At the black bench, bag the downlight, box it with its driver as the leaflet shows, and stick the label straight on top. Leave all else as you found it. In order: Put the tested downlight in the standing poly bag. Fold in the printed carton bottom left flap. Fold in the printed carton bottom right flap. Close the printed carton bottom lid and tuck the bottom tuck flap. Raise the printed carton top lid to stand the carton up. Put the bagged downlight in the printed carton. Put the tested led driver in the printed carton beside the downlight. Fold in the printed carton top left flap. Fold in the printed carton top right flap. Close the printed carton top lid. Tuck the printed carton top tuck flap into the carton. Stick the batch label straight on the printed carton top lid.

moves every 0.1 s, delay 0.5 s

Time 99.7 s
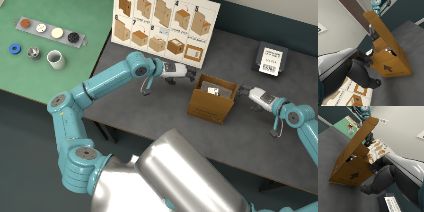C571 R578780350479595522435469570055t515512624i521582626m504582625e629735257 L518780370530595504406531485055t515488624i521419625m504418625e419750332

R494521501 L515516494i500496500
R500520500i500502500 L509519497
R504516499 L503519499i500497500
R505497499i500500499 L498519500i500499500
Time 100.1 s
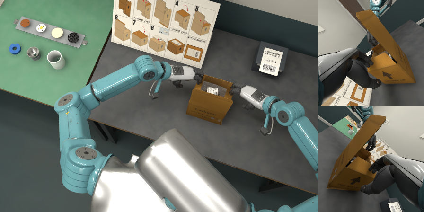C571 R569784353479595522435469570054t515512624i521580626m504582625e626738262 L528781367530595505406531484054t515488624i521421625m504418625e426753332

R504476499 L496514501i500501500
R504467502500500501500 L496495502
R505470506499501502500i500500501 L496476501
R508481515496502503500i500500501 L495467501
